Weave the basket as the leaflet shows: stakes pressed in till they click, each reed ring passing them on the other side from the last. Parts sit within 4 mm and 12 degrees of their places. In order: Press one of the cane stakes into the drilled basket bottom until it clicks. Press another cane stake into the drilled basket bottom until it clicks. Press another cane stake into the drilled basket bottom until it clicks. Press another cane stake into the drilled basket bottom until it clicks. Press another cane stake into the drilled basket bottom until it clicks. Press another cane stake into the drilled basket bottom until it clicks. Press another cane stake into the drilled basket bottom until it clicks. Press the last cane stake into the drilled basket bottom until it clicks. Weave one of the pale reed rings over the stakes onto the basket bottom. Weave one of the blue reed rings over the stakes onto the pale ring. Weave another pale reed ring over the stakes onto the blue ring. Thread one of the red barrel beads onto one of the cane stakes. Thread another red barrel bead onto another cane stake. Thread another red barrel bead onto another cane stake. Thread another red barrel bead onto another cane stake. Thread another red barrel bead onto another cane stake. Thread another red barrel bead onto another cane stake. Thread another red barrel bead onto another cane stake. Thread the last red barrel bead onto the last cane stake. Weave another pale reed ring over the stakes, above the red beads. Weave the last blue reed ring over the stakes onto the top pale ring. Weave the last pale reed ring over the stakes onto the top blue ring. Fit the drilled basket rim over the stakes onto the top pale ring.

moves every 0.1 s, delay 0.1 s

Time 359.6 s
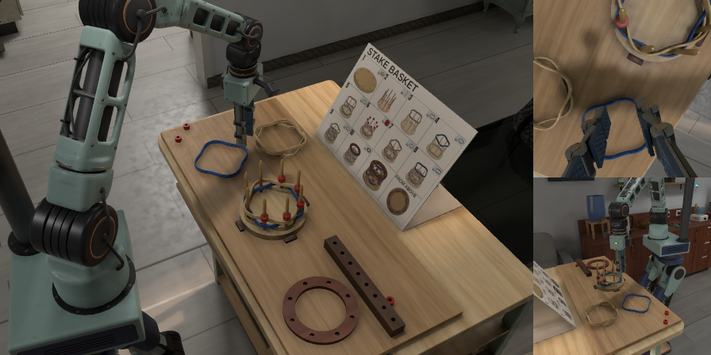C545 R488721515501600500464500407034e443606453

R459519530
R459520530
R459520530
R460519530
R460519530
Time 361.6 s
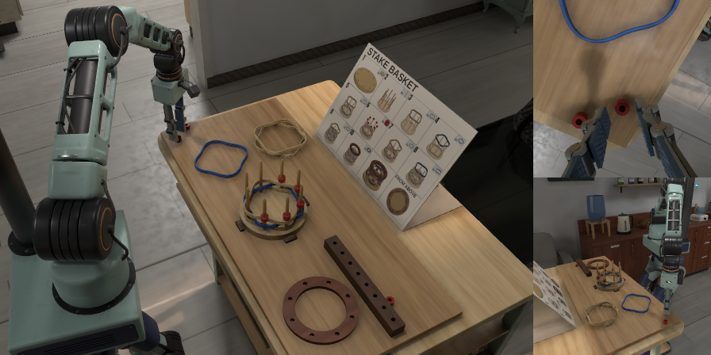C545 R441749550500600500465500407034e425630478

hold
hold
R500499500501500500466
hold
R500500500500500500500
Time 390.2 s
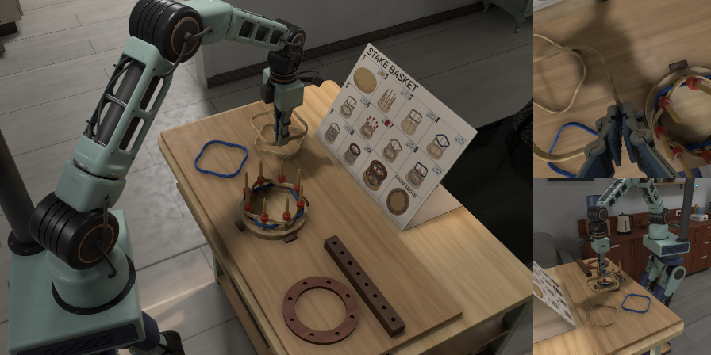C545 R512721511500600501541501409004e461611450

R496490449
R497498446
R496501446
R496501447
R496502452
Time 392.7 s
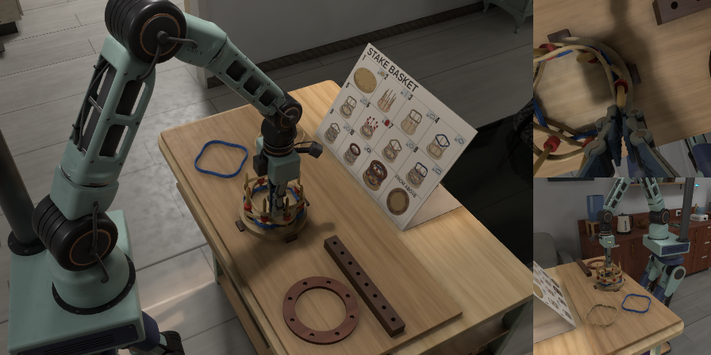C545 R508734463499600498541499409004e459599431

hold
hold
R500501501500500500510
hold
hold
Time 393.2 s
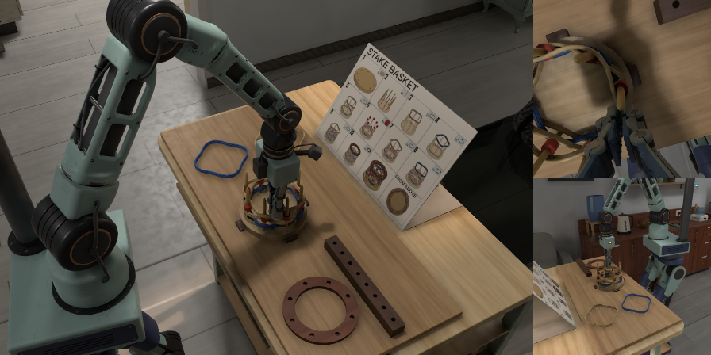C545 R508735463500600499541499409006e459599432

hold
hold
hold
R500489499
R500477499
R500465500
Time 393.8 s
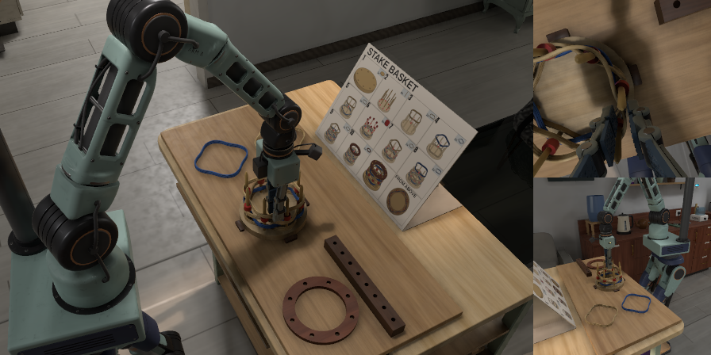C545 R508734463500600498541499409016e458599431

R499460503500499500506
R492467519500493501500
R484481537500486501500
R480492549500483500500
R478498552500483500500
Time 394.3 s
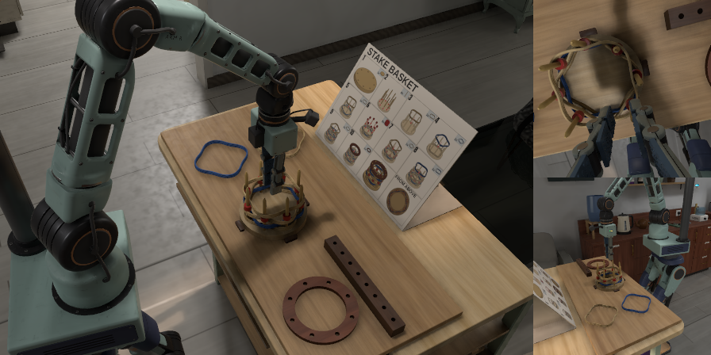C545 R505717471500600499550500413022e451594427

R478499552500484500500
R478501551500484500500
R479508549501483500500
R480517546501483501500
R485531538501484501500
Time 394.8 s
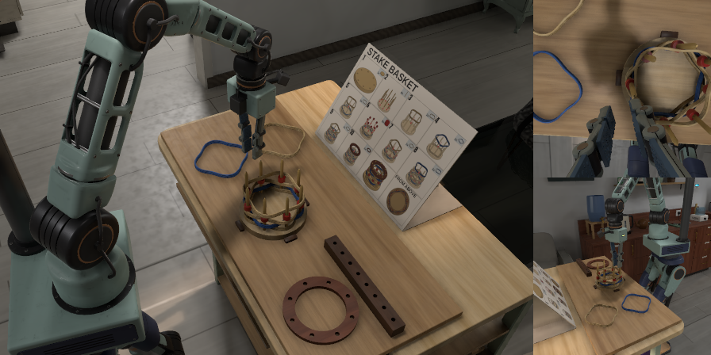C545 R494718499500600498575499434022e452600439

R488543530502484500500
R490547524502484500500
R492543521502486500500
R493534516501489500500
R495523511501492499500
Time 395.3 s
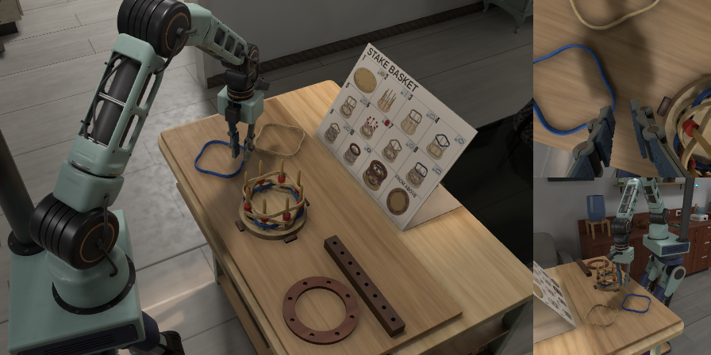C545 R487738515499600499591500458022e458612454

R498510505
hold
hold
hold
hold
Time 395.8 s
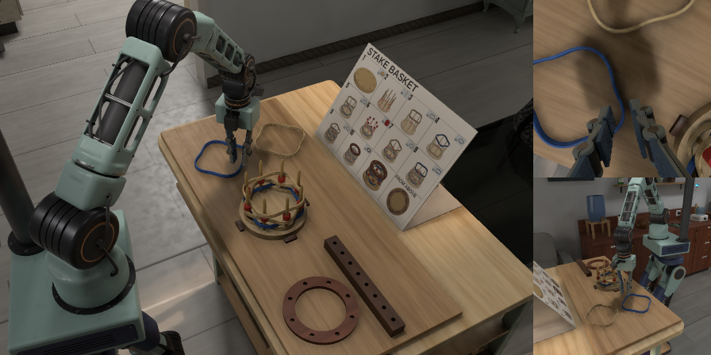C545 R486745518500600500594500465022e459616458

R500507500
R499513499
R499517499
R500517500
R500511500
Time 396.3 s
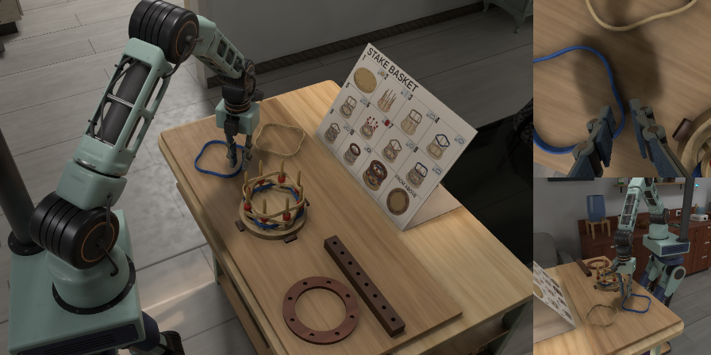C545 R485749518500600500594500465022e460618459

R500504500
hold
R500500500500500500478
R500500500
hold
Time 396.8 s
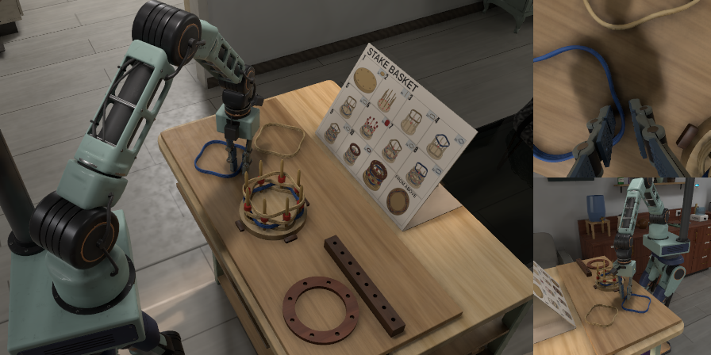C545 R486752518500600500594500465019e460620461

hold
hold
hold
hold
hold
R500492500
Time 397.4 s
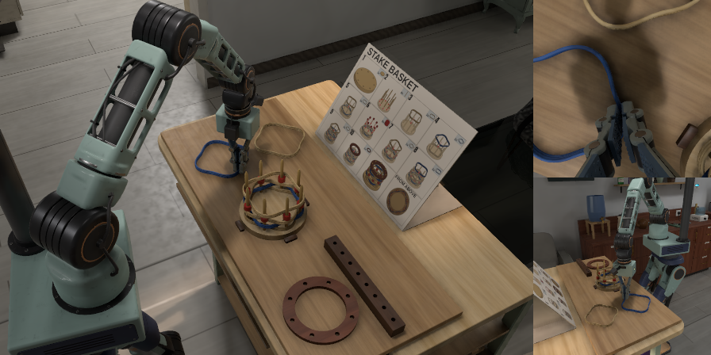C545 R486752518500600500594500465004e460620461

R501482499
R505470493
R509461486
R513456480
R515456478
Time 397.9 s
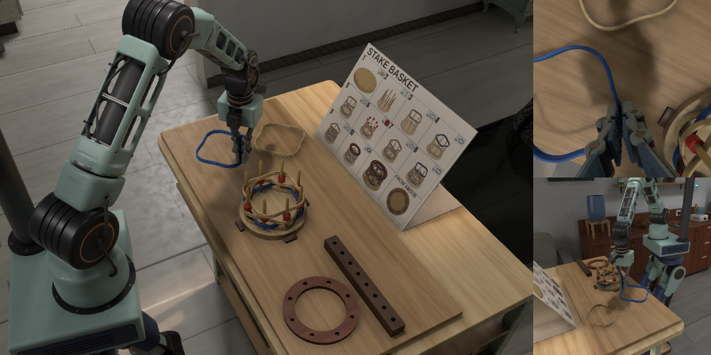C545 R488738514500600501593500465004e458613454

R516456477
R517459476499499500500
R521469472
R525480466
R528491461
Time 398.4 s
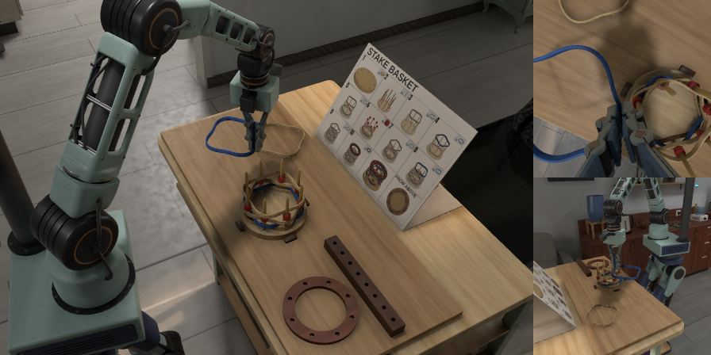C545 R498717500500600500594500465004e456601439

R529497459
R530500458499500500500
R529502459
R527503462
R523503468
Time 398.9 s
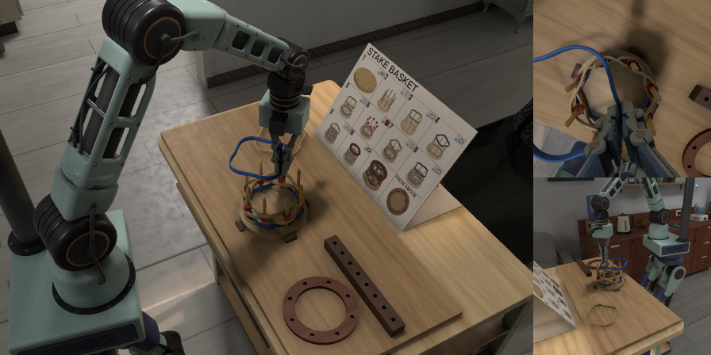C545 R514716478500600500594500465004e459598428

R517504477
R511504485
R506503493
R502501498
hold
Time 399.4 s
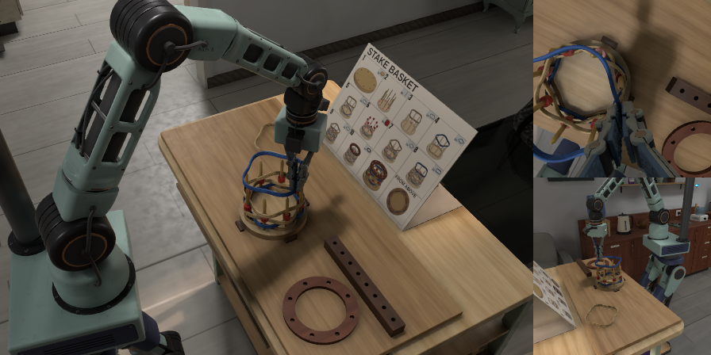C545 R520718468500600499594500465004e462598425

R499500501500500499500
hold
hold
R500504500
R500508500
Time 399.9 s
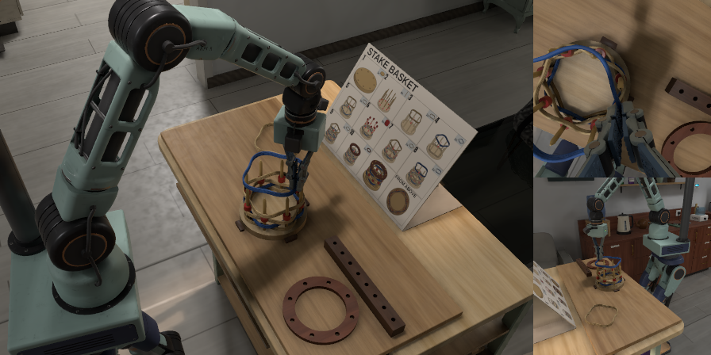C545 R520718469501600499594499465004e462598425

R499510500
R499511500e502503507
R500513500
R501514500
R501518500
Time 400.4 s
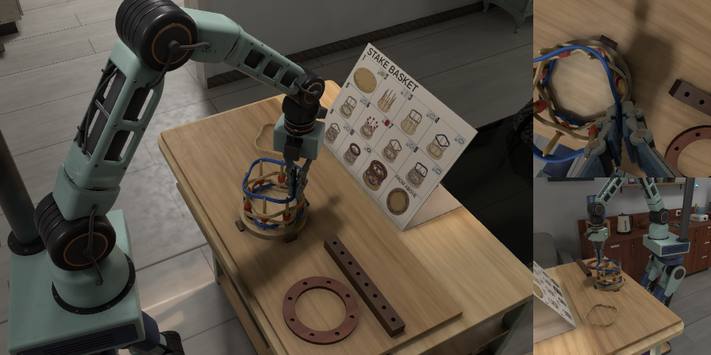C545 R520724469501600499594499465004e463600427

R500521500
R500518500
R500511500
R500505500
hold
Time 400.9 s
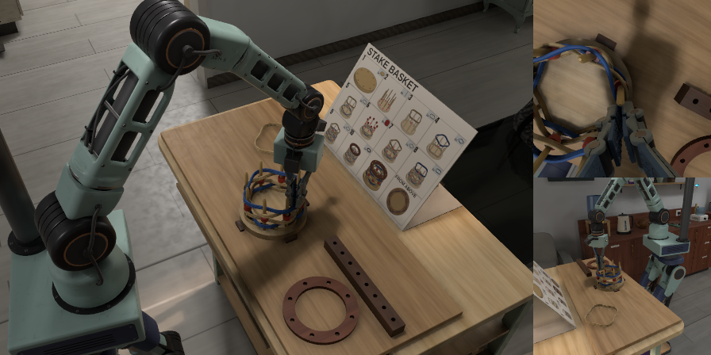C545 R520732469501600499594499465004e467603430

hold
R499501500500501500510
hold
hold
hold
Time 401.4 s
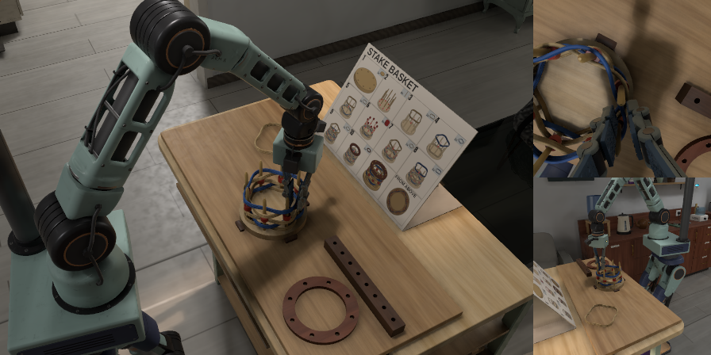C545 R520733469501600499593499465016e467603430

hold
hold
R501492500
R501482500
R500471500
R498467503500499500506
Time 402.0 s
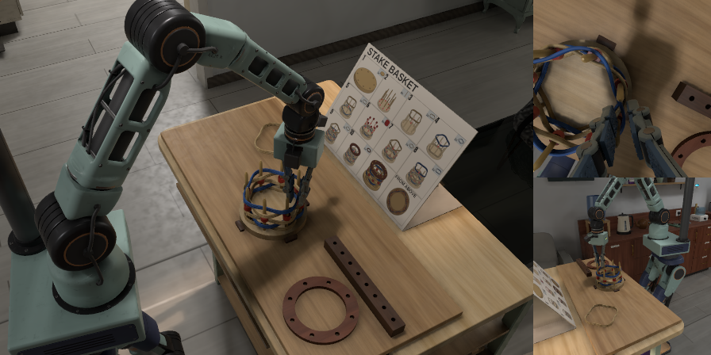C545 R520727469501600499593499464016e466601429

R494472518
R489482536500499501500
R486492547499499501500
R485498549
R485500548500498500500
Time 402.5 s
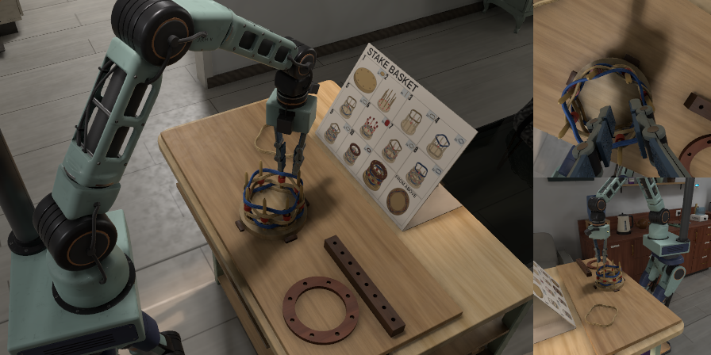C545 R515717484501600499594499466022e461600431

R484500549
R484505549501499500500
R485511548501499500500
R487519544501498500500
R488524542
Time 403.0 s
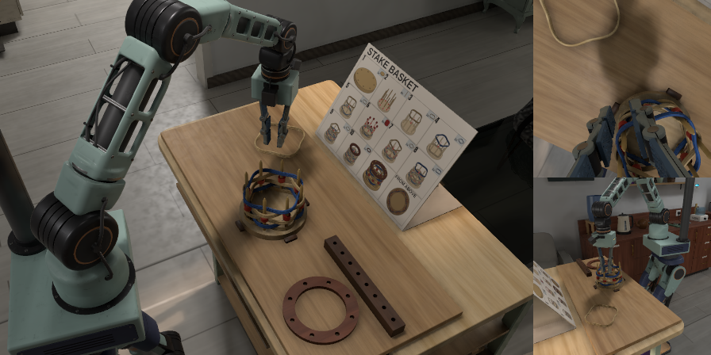C545 R507720511500600499595499469022e462608445

R487528542501499500500
R487528542501499500500
R488528541501498500500
R488527540
R488527539501499500500
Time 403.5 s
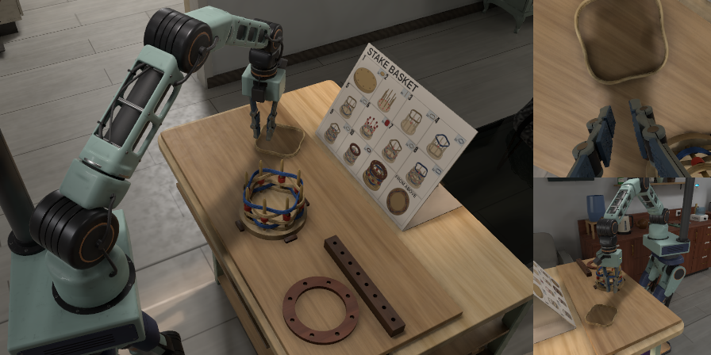C545 R500735533500600499596500471022e464624462

R490524535501499500500
R492518526
R495512517
R498505508
hold
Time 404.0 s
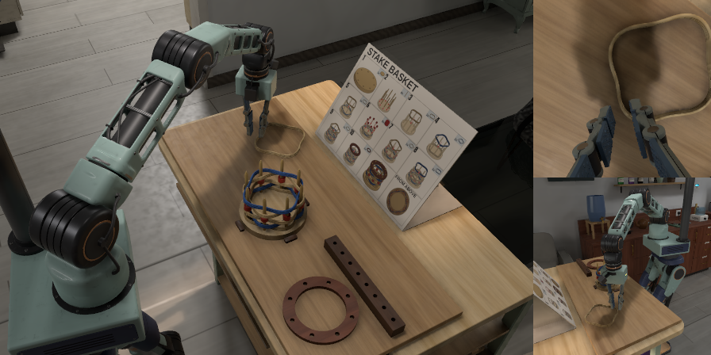C545 R496745547500600499596500472022e463641473

hold
R500500500
R500501500
R500506501
R501512501
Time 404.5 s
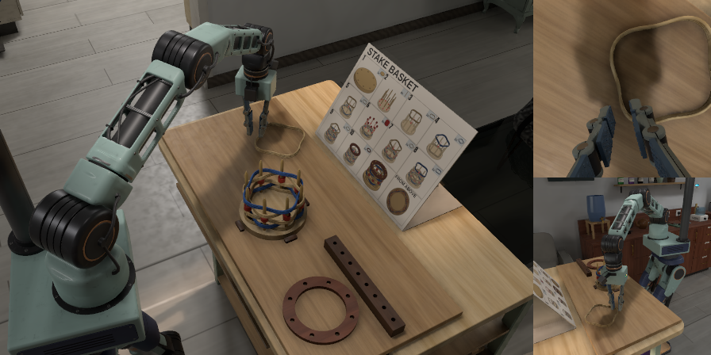C545 R496745548500600500596500472022e463641473

R501516501
R501516501
R500511500
R500504500501499500500
hold
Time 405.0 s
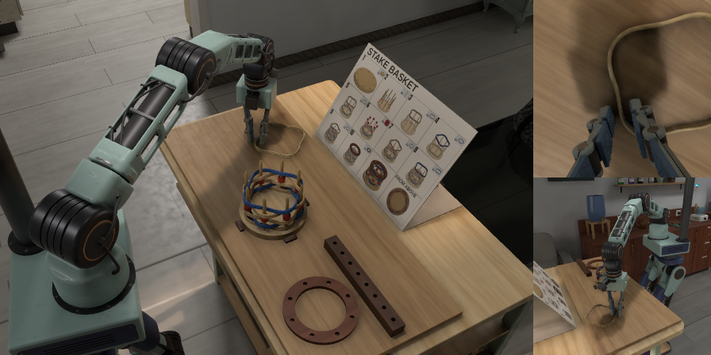C545 R496752548500600500596500473022e464646475

R500499500500500500478
hold
hold
hold
hold
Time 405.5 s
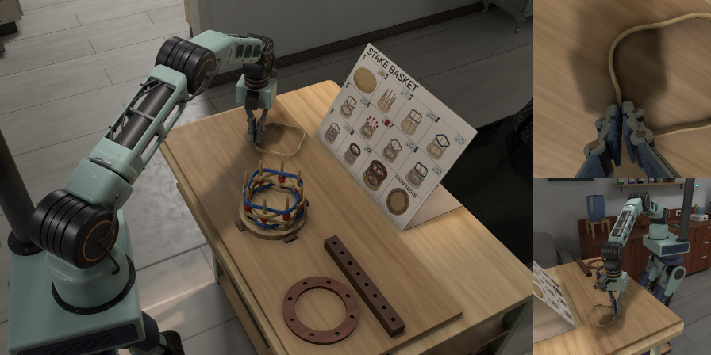C545 R496752548500600500596500473004e464645475

hold
hold
hold
R500492500
R500483498500501500500
R499469489500507500500
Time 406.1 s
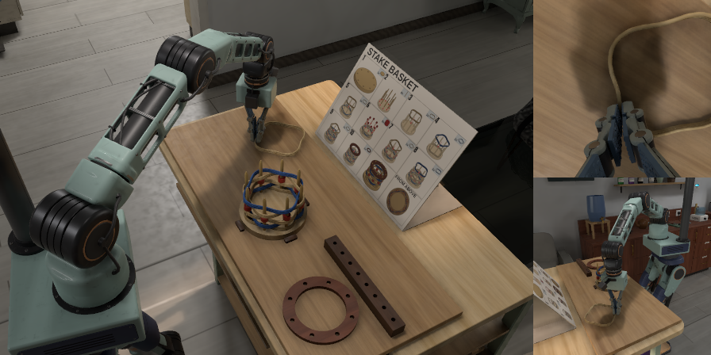C545 R496750548500600500596500473004e464645475

R499460478500513500500
R499456469499516500500
R499458465499517500500
R499458464499517500500
R498460462498517501500
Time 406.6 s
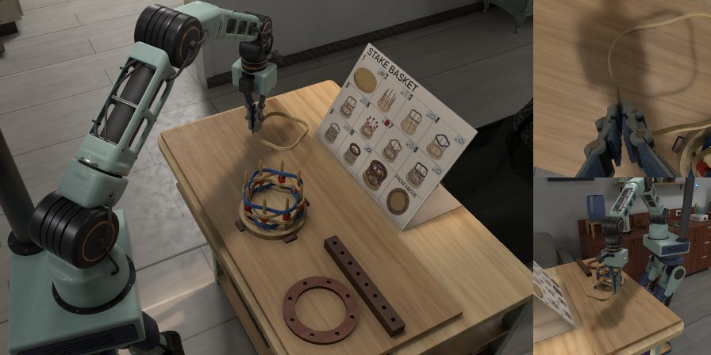C545 R496728534501600501586500449004e460623464

R498469458498517501500
R499481453498517500500
R499492448499517500500
R498499446499517500500
R499502449499515500500
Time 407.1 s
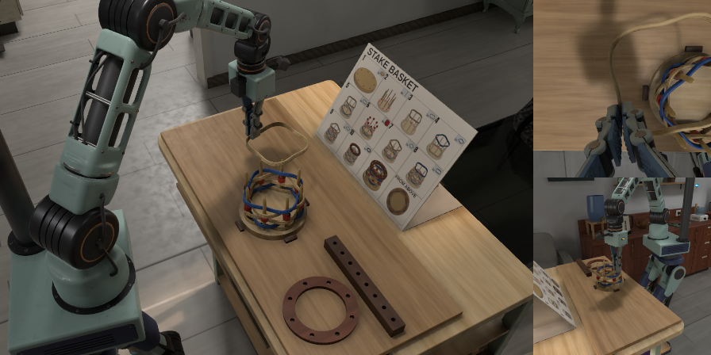C545 R495716509501600500565500424004e453604446

R499503456499513500500
R499505467499510501500
R499505479499507501500
R500503490
hold
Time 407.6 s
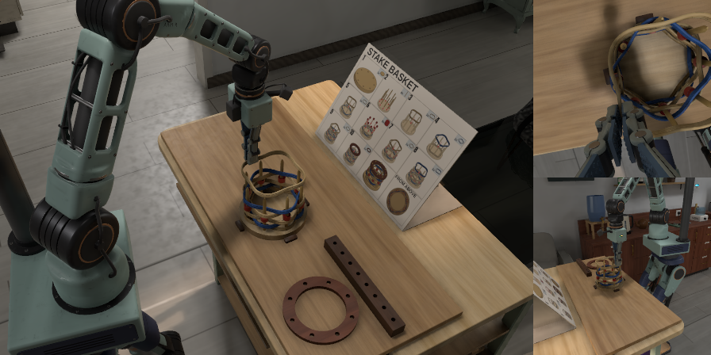C545 R494718491500600500549500413004e449597436

hold
hold
R502503500500501500500
R503505500501501500500
R502507500
R500509500
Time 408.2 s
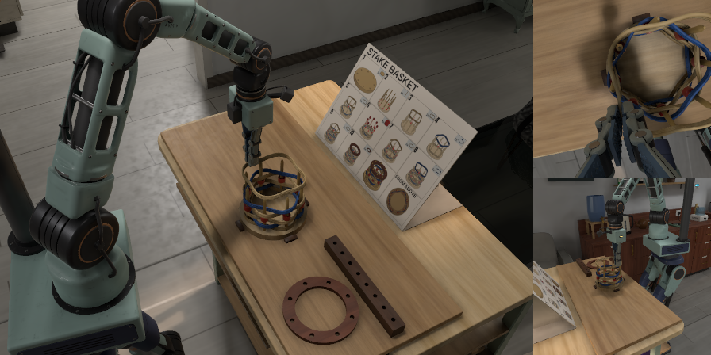C545 R495719491500600500549500413004e449597436

R500511500
R500511500
R500513500
R500515500
R500513500
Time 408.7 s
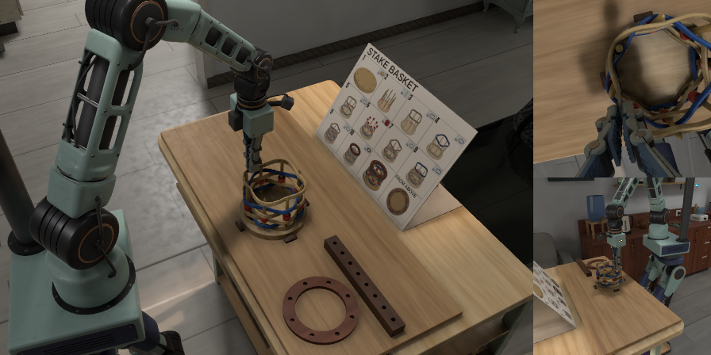C545 R495725491500600500549500413004e451599438

R500509500
hold
R500502500
hold
hold
R500500500
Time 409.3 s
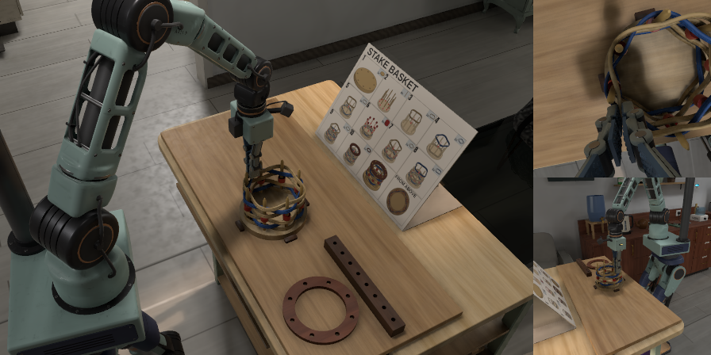C545 R495729491501600500549500413004e453600440

hold
hold
hold
R500500500500500500510
hold
hold
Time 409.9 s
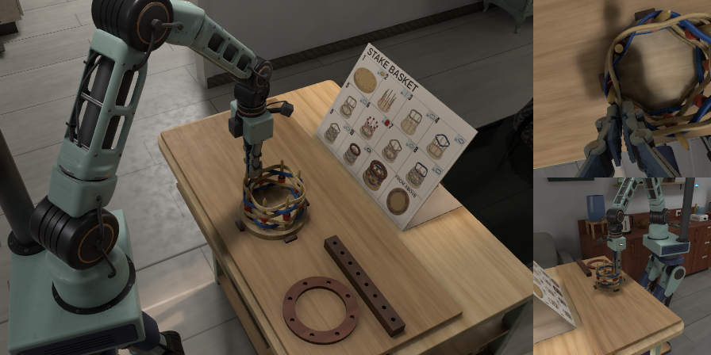C545 R495729491500600500549500413007e453600440

hold
hold
hold
R500482500
R501466497500500500526
R507468481500498500500
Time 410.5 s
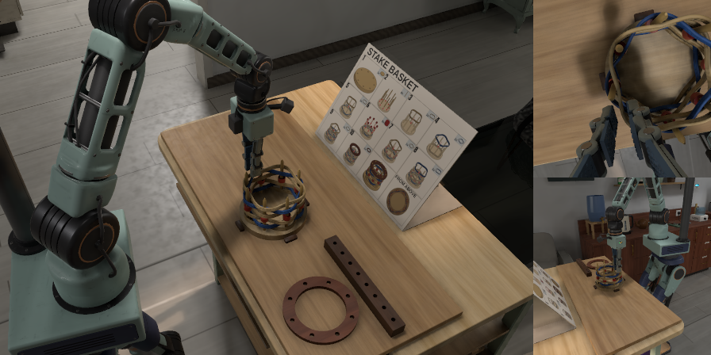C545 R495724491501600500549500413016e452599438

R514481463500495500500
R519491452500494500500
R519497450500494501500
R519500450499494501500
R519501450499494500500
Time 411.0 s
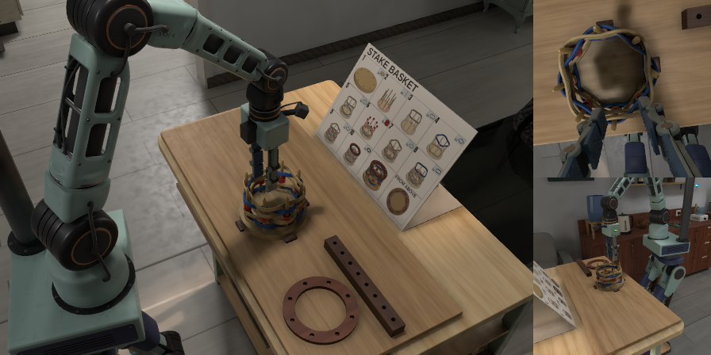C545 R503717469500600501556501417042e449593425

R519504449499493499500
R518510451499493500500
R517521457499494500500
R515531461499494500500
R515536463500494499500
